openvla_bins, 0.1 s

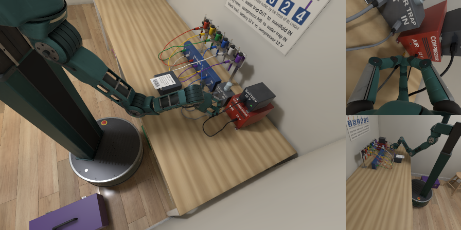R 216 -28 771, 75 30 59, 50 33 -80, 0, tips 0 -11 148, 0 0 145, -9 5 150. Base. Camera 1432, 9 -54 -84

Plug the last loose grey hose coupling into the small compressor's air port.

135 129 130 127 126 129 68 128 128 128 128 128 128 128 128 128 128 128 128
